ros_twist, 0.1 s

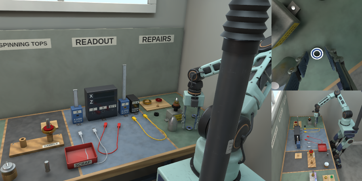R 434 -231 28, 0 0 -100, -49 -87 0, 49. Base. Camera -348 456 621, 84 -39 -38, -41 -91 3

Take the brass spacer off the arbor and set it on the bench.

twist: {linear: {x: 0.018, y: 0.007, z: 0.197}, angular: {x: -0.15, y: -0.29, z: 0.09}}
gripper: {position: 0.049}
cmd_vel: {linear: {x: 0.000, y: 0.000}, angular: {z: 0.00}}
